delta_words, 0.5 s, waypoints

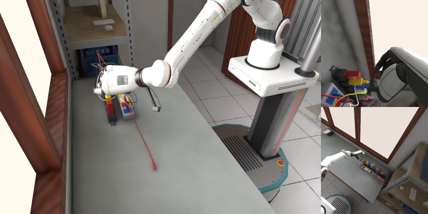R -209 494 755, -39 61 69, -92 -21 -34, 8, tips 24 45 154, 25 88 157, 9 61 105, -14 57 94, -30 55 85. Base. Camera 651, 0 61 80, 100 0 0

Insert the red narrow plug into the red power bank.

R right 5 up 6 near 8 tipnear 2 tipright 1 close 1t500501500i500500500m500500500r500500500l500500500 B500500500
